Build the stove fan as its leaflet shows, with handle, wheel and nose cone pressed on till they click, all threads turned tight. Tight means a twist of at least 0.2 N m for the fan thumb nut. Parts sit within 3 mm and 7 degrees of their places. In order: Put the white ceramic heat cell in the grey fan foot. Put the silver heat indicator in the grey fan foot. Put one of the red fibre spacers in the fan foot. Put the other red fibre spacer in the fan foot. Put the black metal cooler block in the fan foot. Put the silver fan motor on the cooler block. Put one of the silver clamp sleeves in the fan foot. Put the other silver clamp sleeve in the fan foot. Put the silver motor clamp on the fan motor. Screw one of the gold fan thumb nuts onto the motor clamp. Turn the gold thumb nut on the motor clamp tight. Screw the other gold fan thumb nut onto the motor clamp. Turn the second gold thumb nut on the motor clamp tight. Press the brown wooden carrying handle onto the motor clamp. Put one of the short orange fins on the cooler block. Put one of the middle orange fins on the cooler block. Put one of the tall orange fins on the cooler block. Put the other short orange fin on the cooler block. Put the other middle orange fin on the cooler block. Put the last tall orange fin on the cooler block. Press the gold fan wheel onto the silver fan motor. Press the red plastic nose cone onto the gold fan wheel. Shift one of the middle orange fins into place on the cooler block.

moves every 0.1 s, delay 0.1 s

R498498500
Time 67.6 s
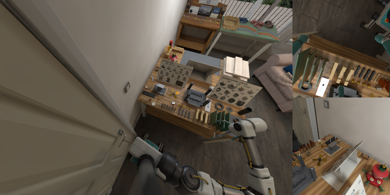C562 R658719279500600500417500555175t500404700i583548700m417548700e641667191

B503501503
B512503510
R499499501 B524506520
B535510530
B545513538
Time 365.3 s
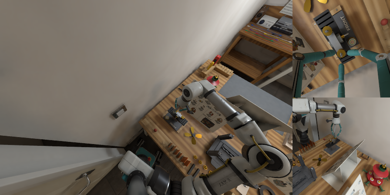C562 R563685317500600500405500531034t500476700i520512699m480512699e607607239

Re504518503
Re505519503
Re505519503
Re505520504
Re505520504
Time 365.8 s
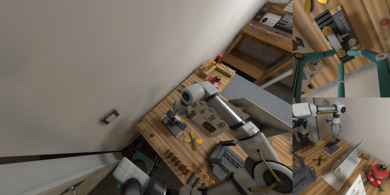C562 R556673305500600500405500531034t500476700i520512699m480512699e601602228

Re505521505
R498499500e505521506
Re505521506
Re505521506
Re505522507
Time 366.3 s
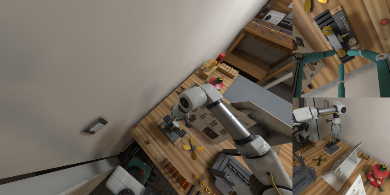C562 R546659291500600500405500531034t500476700i520512699m480512699e593596215

R499500500e505522507
Re505520507
Re504517506
R498499499e503514505
Re503512505
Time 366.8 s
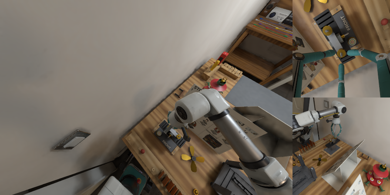C562 R537646276500600501405500531034t500476700i520512699m480512699e585589202

Re503511505
R498500500
hold
Re502506503
hold
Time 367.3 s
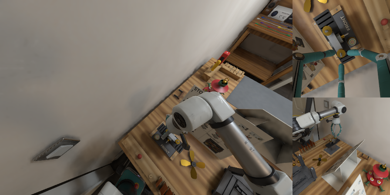C562 R533640271500600501405500531034t500476700i520512699m480512699e582586198

hold
hold
hold
hold
hold
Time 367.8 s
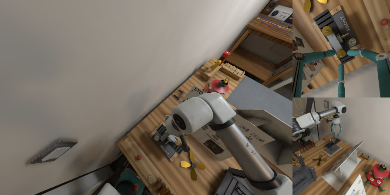C562 R532639270500600500405500531034t500476700i520512699m480512699e581585197

R500494503500498499500t500503500i498498500m502498500
R501488507500494499500t500507498i492495498m508495498
R501488515501482497500t500502500i499499500m501499500
R502493521502469496500t500506498i493496498m507496498
R502500525503455493500t500498501i503502501m497502501
